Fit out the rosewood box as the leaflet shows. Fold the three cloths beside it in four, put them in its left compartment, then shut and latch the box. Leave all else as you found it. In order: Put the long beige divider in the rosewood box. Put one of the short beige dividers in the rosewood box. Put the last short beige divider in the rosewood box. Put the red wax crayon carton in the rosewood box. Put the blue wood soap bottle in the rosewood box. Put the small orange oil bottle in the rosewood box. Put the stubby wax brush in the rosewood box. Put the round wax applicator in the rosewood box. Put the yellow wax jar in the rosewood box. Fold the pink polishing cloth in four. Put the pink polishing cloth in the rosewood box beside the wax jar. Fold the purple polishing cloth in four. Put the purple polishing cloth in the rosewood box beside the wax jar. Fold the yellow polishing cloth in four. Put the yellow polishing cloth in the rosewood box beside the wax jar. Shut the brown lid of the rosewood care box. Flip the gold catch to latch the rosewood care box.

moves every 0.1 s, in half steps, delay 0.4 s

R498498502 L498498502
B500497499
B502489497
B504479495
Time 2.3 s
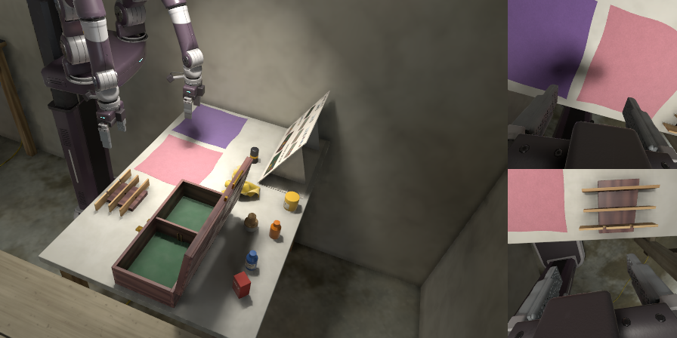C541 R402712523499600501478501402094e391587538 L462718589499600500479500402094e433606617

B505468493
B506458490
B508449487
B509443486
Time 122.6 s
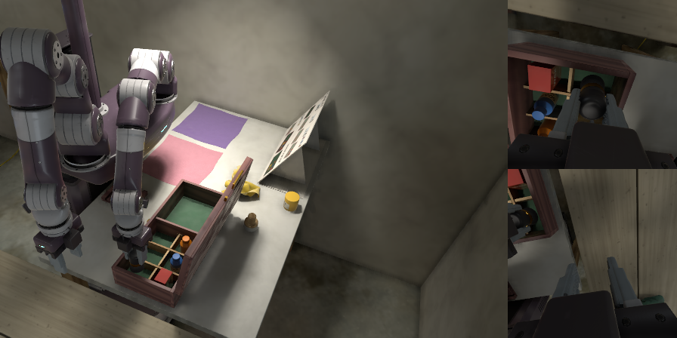C541 R412704389500600500465500406042e409584421 L443736417500600500406500535034e440634470

L501530504
L500520502
L500514502
L500508502
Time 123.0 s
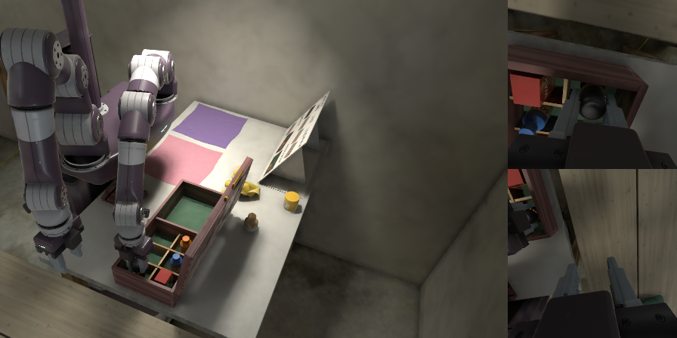C541 R412704389500600500465500406042e409584421 L443745417500600500406500535034e441642469

L498508502
hold
hold
L500506502500500502514
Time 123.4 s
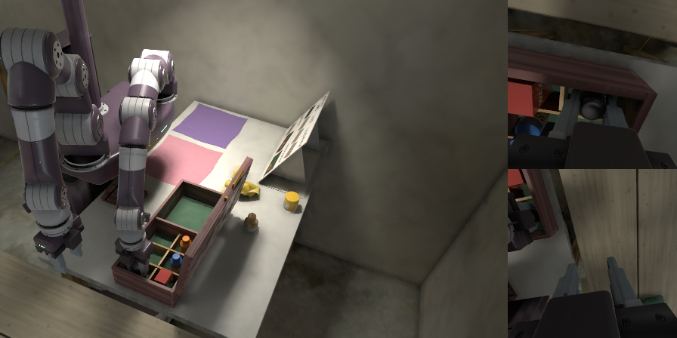C541 R412704390500600500465500406042e409584421 L443749417500600500406500535034e441646469

L500504502
L500496502
hold
L499494504
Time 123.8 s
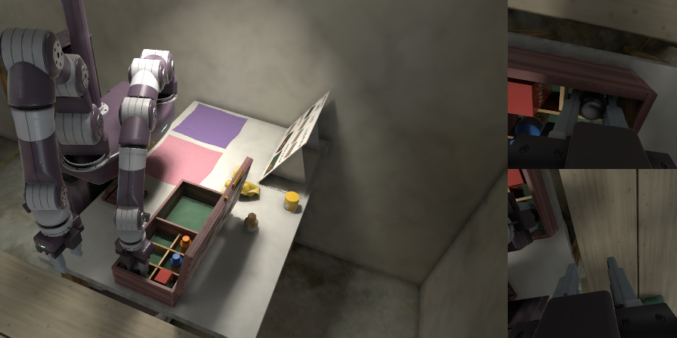C541 R412704390500600500465500406042e409584420 L443749417500600500406500535037e440647469

hold
hold
hold
L500490502
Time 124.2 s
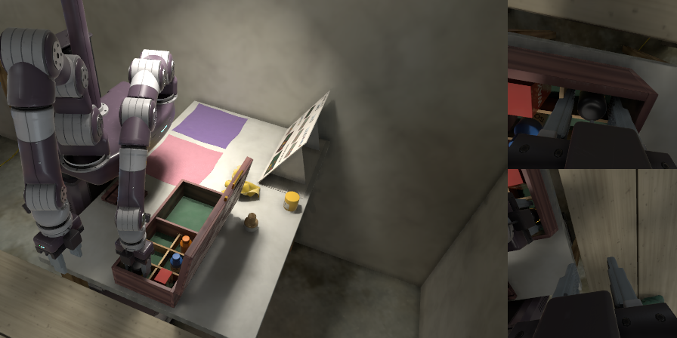C541 R412704389500600500465500406042e409584421 L443750417500600500406500535048e441646469

L500480502
L503464504
L503450510500502500500
L509436517500504498500
L515430530500506500500
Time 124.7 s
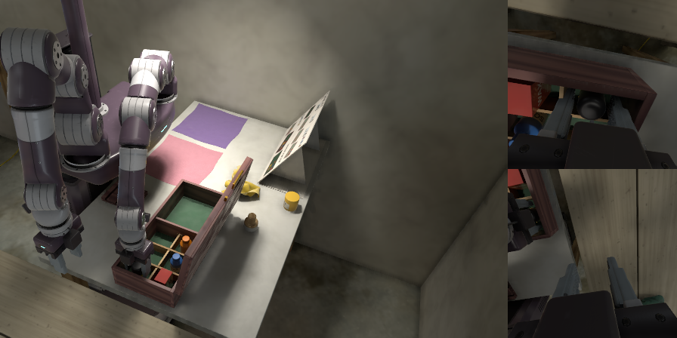C541 R412704389500600500465500406042e409584421 L443749417500600500406500535048e441646469

L523438547502508500500
L532452564502512500500
L538472577502516500500
L543486587502518500500
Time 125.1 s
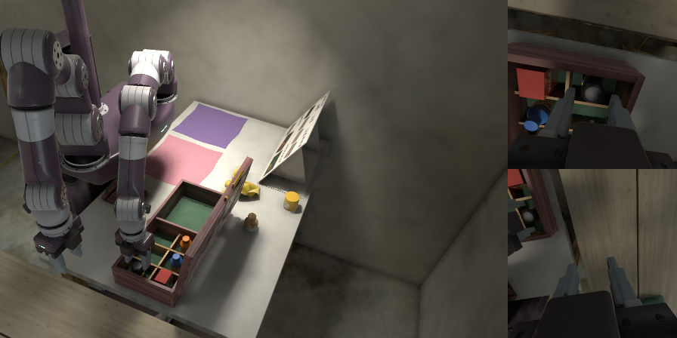C541 R412704389500600500465500406042e409584421 L444739418500600499407500536048e441636470

L544494592502518500500
L544496592502518500500
L544498592502518500500
L546498592502518500500
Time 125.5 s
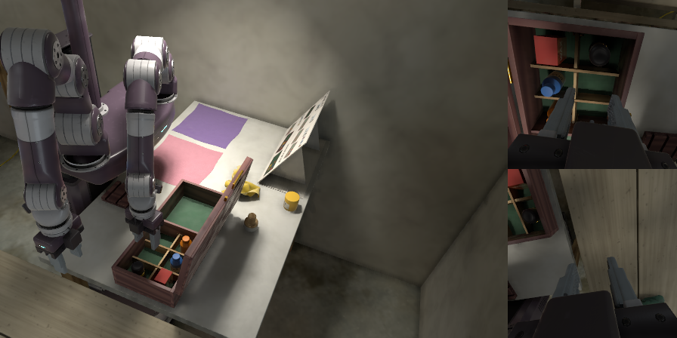C541 R412704390500600500465500406042e409584421 L450729430500600499410500543048e445621477

L546498592502518500500
L546496592502518500500
L544496592502518498500
L544498592502518498500
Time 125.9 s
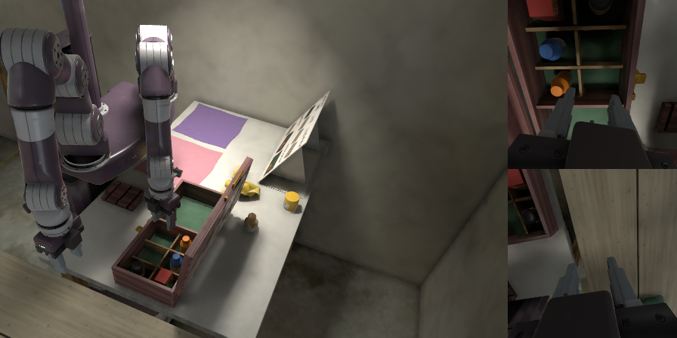C541 R412704389500600500465500406042e409584421 L459729448500600499416500555048e451613484

L544498592502518500500
L546498592502518500500
L546498592502520500500
L546498594502520498500
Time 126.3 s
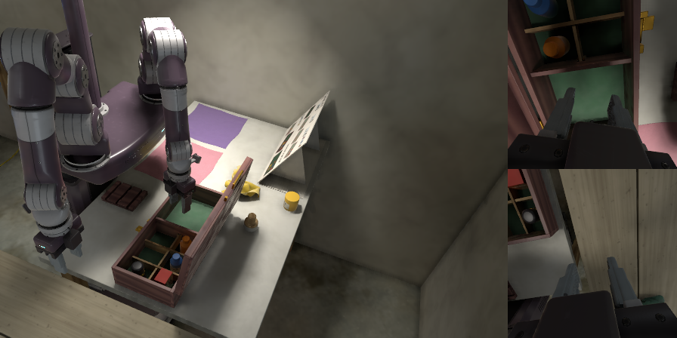C541 R412704389500600500465500406042e409584421 L468728467500600499424500565048e459607492

L548498590502520498500
L550500588502520500500
L554502579500524502500
L561504570500528502500
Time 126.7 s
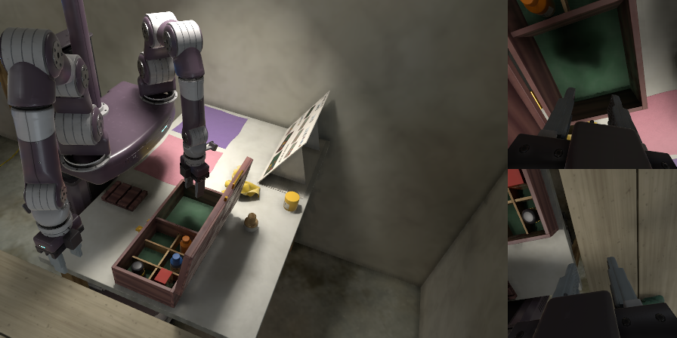C541 R412704389500600500465500406042e409584420 L477728485499600499433500575048e468604501

L566508561501534504500
L571510554501536504500
L574510548501534504500
L572508538501532506500
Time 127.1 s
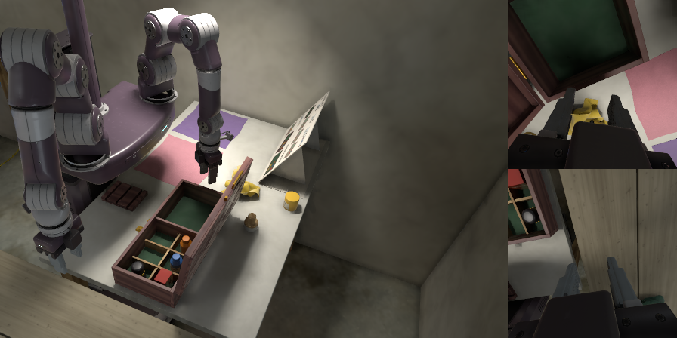C541 R412704389500600500465500406042e409584420 L488728502498600499446500584048e477603513

L575508515499528506500
L578510492499520506500
L578510470501514508500
L578508456501508510500
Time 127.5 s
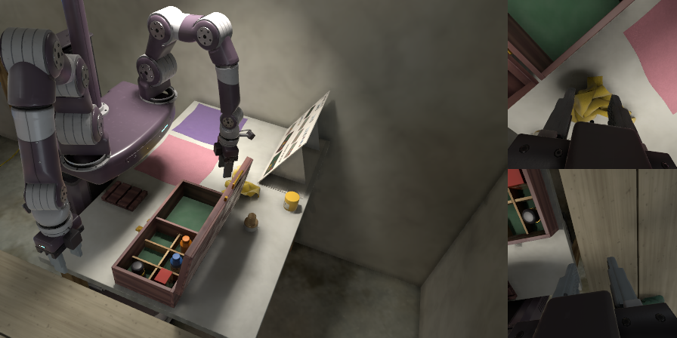C541 R412704390500600500465500406042e409584420 L502730513494600498467500595048e486607523

L573510449501504510500
L562510444500502510500
L546512441498498510500
L531512439496492511500
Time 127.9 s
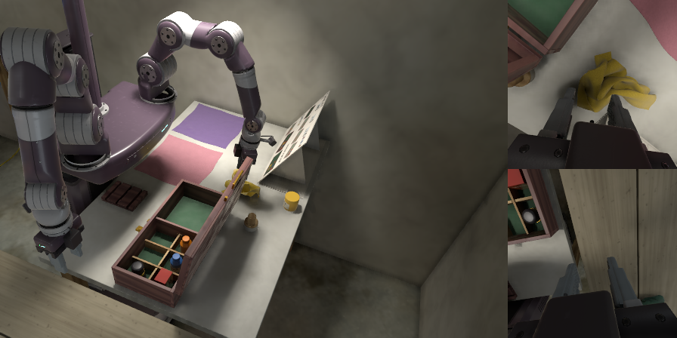C541 R412704390500600500465500406042e409584420 L518732512488599499483499599048e495614524

L521512436494488511500
L515512435493488509500
Re500500498 L505512441493486509500e515538476
Re502500500 L496512448493486509500e517522475
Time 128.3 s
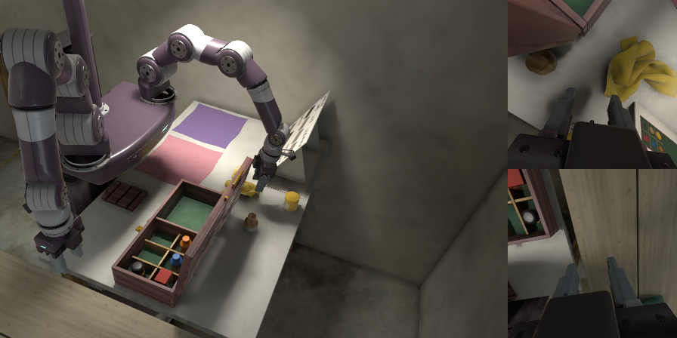C541 R412704389500600500465500406042e409584420 L531734500479598499485497599048e502625519

L485512456495486507500e511514478
Re502500498 L479512465497486507500e503510481
L482506474497488505500
L488504486
